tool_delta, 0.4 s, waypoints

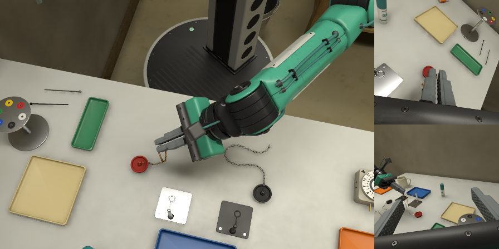R -364 563 519, 36 7 -93, -93 -5 -36, 110. L -62 701 277, -77 63 -7, -28 -24 93, 4. Camera 1652, -2 91 42, 100 2 0

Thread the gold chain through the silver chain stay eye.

R500500500500500500500 L528455477517504471502
